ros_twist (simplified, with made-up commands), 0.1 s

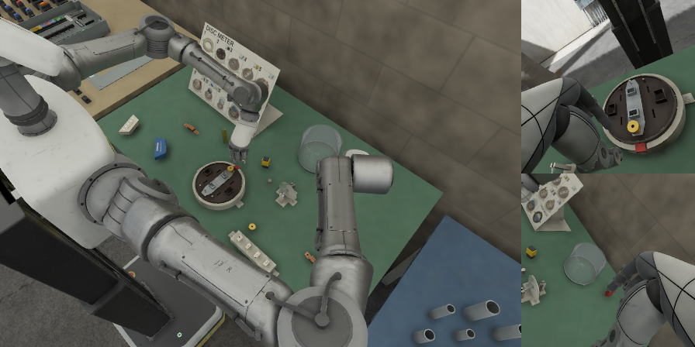R 528 -435 312, -1 0 -100, 87 50 -1, 54, tips 11 2 134, 16 99 135, 7 47 80, -11 43 71. L 487 -67 121, 0 0 -100, 93 37 0, 16, tips 15 -28 134, 17 -75 135, 6 -47 80, -11 -44 71. Base. Camera 51 -573 1044, 39 36 -84, 68 -73 1

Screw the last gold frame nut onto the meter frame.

right_twist: {linear: {x: -0.006, y: -0.009, z: -0.001}, angular: {x: 0.00, y: 0.00, z: 0.00}}
right_gripper: {position: 0.055}
right_thumb: {thumb_x: 0.000, thumb_y: 0.000, thumb_z: 0.000}
right_index: {index_x: 0.000, index_y: 0.000, index_z: 0.000}
right_middle: {middle_x: 0.000, middle_y: 0.000, middle_z: 0.000}
right_ring: {ring_x: 0.000, ring_y: 0.000, ring_z: 0.000}
left_twist: {linear: {x: -0.005, y: -0.007, z: 0.002}, angular: {x: 0.00, y: 0.00, z: 0.00}}
left_gripper: {position: 0.017}
left_thumb: {thumb_x: 0.000, thumb_y: 0.000, thumb_z: 0.000}
left_index: {index_x: 0.000, index_y: 0.000, index_z: 0.000}
left_middle: {middle_x: 0.000, middle_y: 0.000, middle_z: 0.000}
left_ring: {ring_x: 0.000, ring_y: 0.000, ring_z: 0.000}
cmd_vel: {linear: {x: -0.158, y: -0.185}, angular: {z: 0.00}}
